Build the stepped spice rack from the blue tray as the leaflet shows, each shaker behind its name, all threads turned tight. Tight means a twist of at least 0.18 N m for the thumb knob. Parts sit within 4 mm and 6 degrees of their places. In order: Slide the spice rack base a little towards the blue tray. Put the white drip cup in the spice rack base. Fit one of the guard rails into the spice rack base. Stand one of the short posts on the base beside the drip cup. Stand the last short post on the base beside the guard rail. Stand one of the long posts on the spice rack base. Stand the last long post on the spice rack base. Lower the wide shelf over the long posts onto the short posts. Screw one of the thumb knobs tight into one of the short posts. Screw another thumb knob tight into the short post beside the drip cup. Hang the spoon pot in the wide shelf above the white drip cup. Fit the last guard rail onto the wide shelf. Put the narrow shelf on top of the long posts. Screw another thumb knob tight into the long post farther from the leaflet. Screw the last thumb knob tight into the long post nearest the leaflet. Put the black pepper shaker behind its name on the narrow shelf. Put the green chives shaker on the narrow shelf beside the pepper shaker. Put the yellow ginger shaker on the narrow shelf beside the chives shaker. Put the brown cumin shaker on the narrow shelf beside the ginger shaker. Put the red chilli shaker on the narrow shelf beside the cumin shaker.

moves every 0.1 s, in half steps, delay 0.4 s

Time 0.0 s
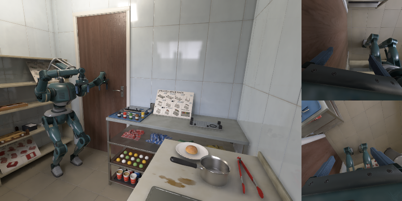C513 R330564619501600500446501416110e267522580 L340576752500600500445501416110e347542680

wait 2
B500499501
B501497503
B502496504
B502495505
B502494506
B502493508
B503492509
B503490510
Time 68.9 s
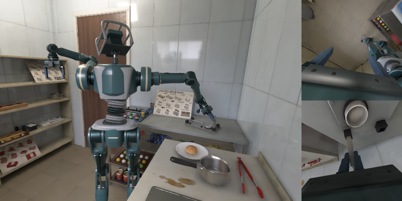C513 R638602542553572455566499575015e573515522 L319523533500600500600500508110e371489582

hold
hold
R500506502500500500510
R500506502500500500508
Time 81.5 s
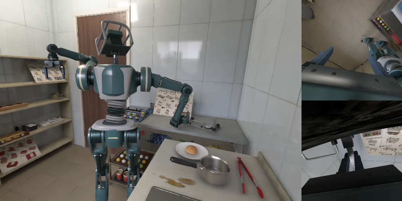C513 R592609584570499572428499570015e569537534 L319523533500600500600500508110e371489582

R502502500500502500510
R502502500500502500509
hold
hold
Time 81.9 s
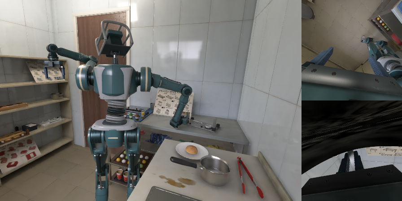C513 R592610584570499572428499570015e569538534 L319523533500600500600500508110e371489582

R498500500
R493498495
R487494488
R479488479500500502500
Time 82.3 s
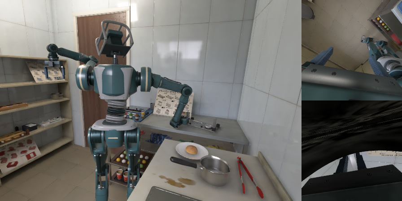C513 R592610584570499571429499570024e569538534 L319523533499600500600500508110e371489582

R469478478499498504500
R463458489501496506500
R461440503502494512500
R457434516504492519500
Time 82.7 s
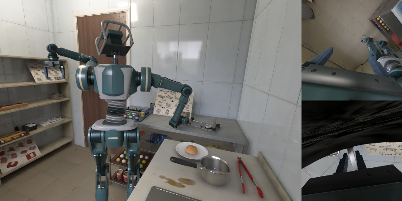C513 R589609582571500571429498571024e570537533 L319523533499600500600501508110e371489582

R450442526503490521500
R441464532505488525500
R437488534504486531500
R434502538504486533500
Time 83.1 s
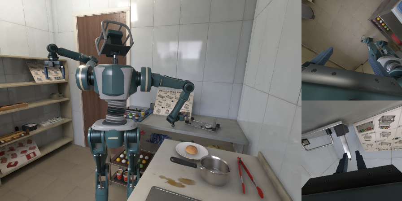C513 R581598581567506574427491567024e572526528 L319523533499600500600501508110e371489582

R432506537504488533500
R428508537501488534500
R430510537499490534500
R431510535499490534500
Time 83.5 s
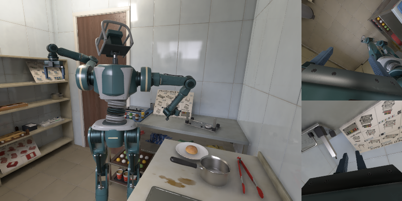C513 R568593589558517580425473560024e573521526 L319523533499600500600501508110e371489582

R431508535499490534500
R429508535497492534500
R431508535497494534500
R429508535495494536500
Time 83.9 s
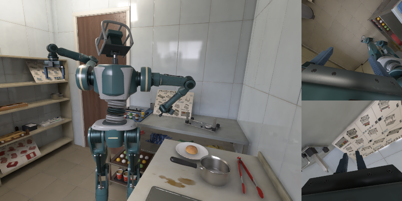C513 R552595597545529584429454554024e573523528 L319523533499600500600501508110e371489582

R431506535495494536500
R429508535495494536500
R429508535493496535500
R429508535491496533500
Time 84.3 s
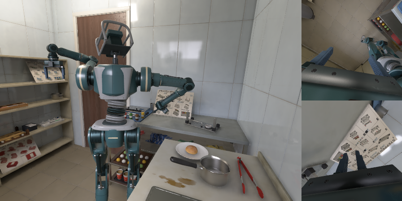C513 R535597605530543586443436552024e572527531 L319523533499600500600501508110e371489582

R429506533491496533500e489516533
R431506533491498535500e487516535
R431506533489498535500e485516536
R429508533488498533500
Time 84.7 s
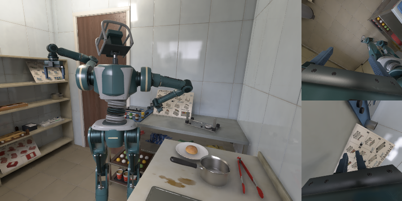C513 R522598612517551584457427553024e570531537 L319523533499600500600501508110e371489582

R429508531488498533500
R429506531486500532500
R431504533486500532500
R431506533484500532500
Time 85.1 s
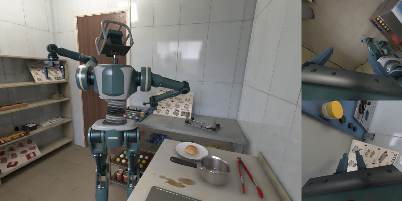C513 R506599619501560580475423558024e567535545 L319523533499600500600501508110e371489582

R429508531484502532500
R429510531484502530500
R429512531482502530500
R431514531480502530500
